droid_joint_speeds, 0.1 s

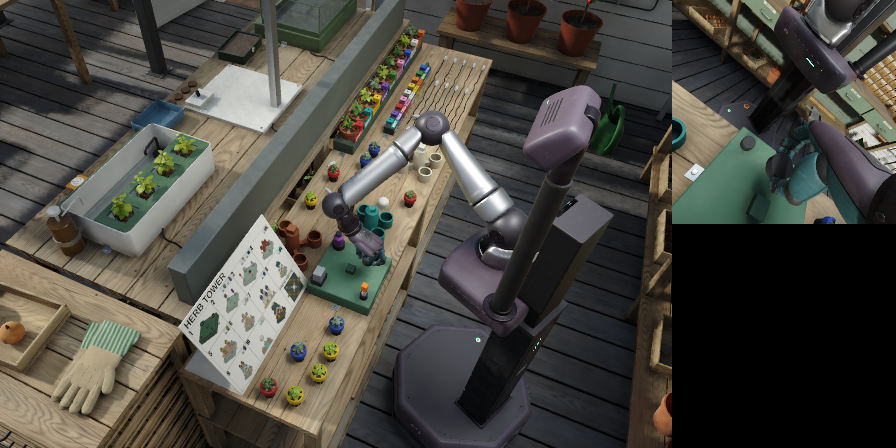R joints 0 65 62 92 -35 88 -136, 343 245 123, 1 1 -100, -88 -47 -1, 31, tips 15 21 124, 23 68 125, 5 68 125, -10 42 56, -22 42 51. Torso joints 704. Base. Camera -344 1018 1461, 48 -44 -75, -65 -76 3

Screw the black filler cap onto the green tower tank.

[0.15, 0.02, -0.07, 0.21, -0.27, 0.03, -0.44, 0.83, 0.000, 0.000, 0.000, 0.000, 0.000, 0.000, 0.000, 0.000, 0.000, 0.000, 0.000, 0.000, 0.000, 0.000, 0.000, 0.000, 0.000, 0.000, 0.00]
